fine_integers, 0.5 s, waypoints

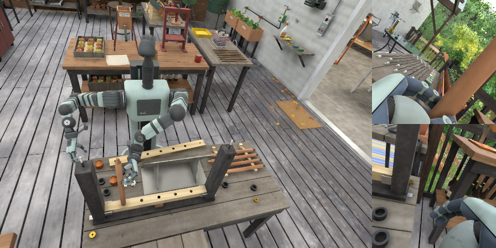R 299 -400 821, 21 45 -87, 91 -42 0, 65, tips 13 0 104, 20 78 105, 5 78 105, -8 34 55. L 580 -186 978, 58 -82 1, -82 -58 1, 20, tips 18 -23 104, 19 -55 105, 7 -55 105, -9 -36 47. Base. Camera 1093 -147 1814, -67 29 -68, 26 95 15
29919,-40049,82111,-23573,-15115,-6204,6511,1281,43,10444,2006,7839,10545,482,7790,10530,-820,3385,5501,57969,-18647,97756,16344,-8393,16530,1953,1825,-2308,10431,1904,-5520,10535,671,-5523,10526,-909,-3648,4712,0,0,0

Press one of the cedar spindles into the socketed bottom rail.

30063,-40071,82060,-23581,-15120,-6180,6565,1290,65,10441,2000,7868,10538,477,7808,10531,-818,3385,5511,57502,-18017,97403,16484,-8401,16332,2396,1794,-1997,10412,1896,-5784,10499,593,-5781,10530,-912,-3655,4715,-15,19,1
